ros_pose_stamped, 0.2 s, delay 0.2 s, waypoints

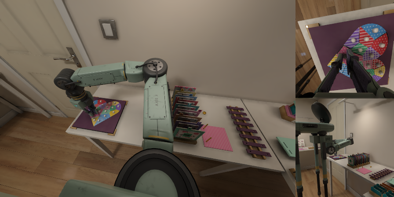R 503 398 43, 0 0 -100, 99 -15 0, 10. Base. Head 10 48. Camera 234 14 539, 66 12 -74, 17 -98 0
pose: {position: {x: 0.5028, y: 0.3984, z: 0.0433}, orientation: {x: -0.760, y: -0.650, z: 0.001, w: 0.001}}
gripper: {position: 0.0097}
base: {forward: 0.0000, left: 0.0000, turn_left: 0.000}
head: {pan: 0.175, tilt: 0.836}

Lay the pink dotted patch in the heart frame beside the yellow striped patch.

pose: {position: {x: 0.5029, y: 0.3981, z: 0.0389}, orientation: {x: -0.764, y: -0.645, z: 0.001, w: 0.001}}
gripper: {position: 0.0061}
base: {forward: 0.0003, left: -0.0004, turn_left: 0.000}
head: {pan: 0.166, tilt: 0.835}
